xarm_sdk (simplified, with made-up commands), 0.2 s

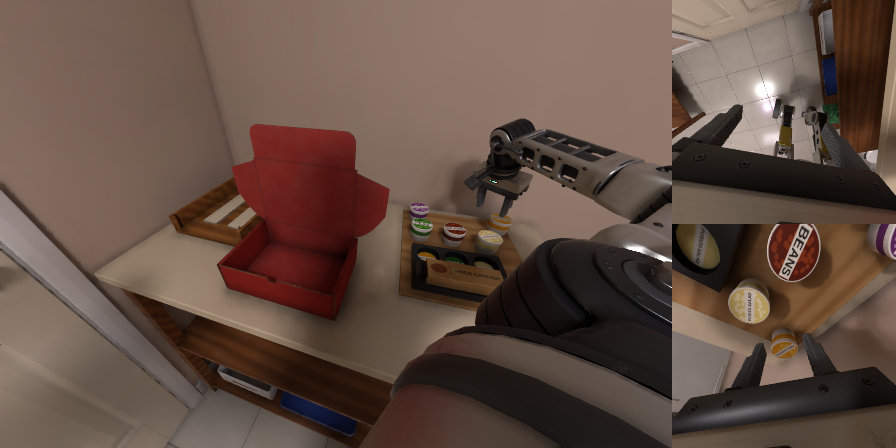R 185 -738 119, -7 -33 -94, 98 -19 0, 52. L 360 201 181, 0 -1 -100, 0 -100 1, 110. Base. Head -44 36. Camera 103 -60 445, 58 -56 -59, -69 -72 0
right.set_servo_cartesian([185.2, -737.9, 118.6, -179.9, 19.9, 78.9])
right.set_gripper_position(404)
left.set_servo_cartesian([360.2, 201.3, 181.1, 179.7, 0.1, 0.1])
left.set_gripper_position(850)
base.move(0.0, 0.0, 0.0)
head.move(-43.9, 36.0)

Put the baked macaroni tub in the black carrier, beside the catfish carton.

right.set_servo_cartesian([165.4, -793.3, 116.4, -179.8, 20.0, 78.9])
right.set_gripper_position(601)
left.set_servo_cartesian([360.1, 200.9, 181.3, 179.7, 0.1, 0.1])
base.move(-0.2, -0.1, 0.0)
head.move(-43.8, 36.0)
